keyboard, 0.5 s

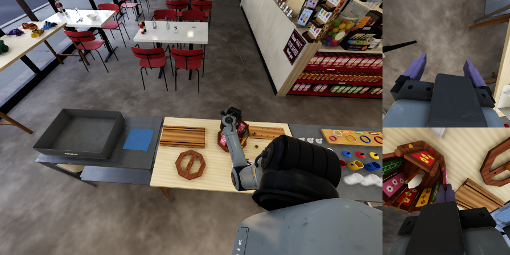R 236 820 522, -1 100 0, -78 0 -63, 5. L -175 731 -178, -17 98 7, 41 0 91, 94. Base. Head -66 55. Camera 1021, 0 82 57, 100 0 0

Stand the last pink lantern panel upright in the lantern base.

R> d10 f2 w2 x5
